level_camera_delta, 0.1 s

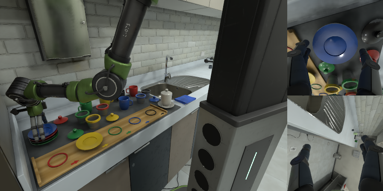R 509 229 1046, 17 52 83, 11 -85 51, 126, tips 0 -75 146, 12 74 147, -12 74 147. L -490 408 565, 0 100 0, -42 0 91, 126, tips 0 74 146, 12 -73 147, -12 -73 147. Base. Camera 482, 0 39 92, 100 1 0

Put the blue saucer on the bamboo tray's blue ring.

R500500500500500500500i500500500m500500500 L499505500500500500482t500489500i500511500m500511500 B500500500
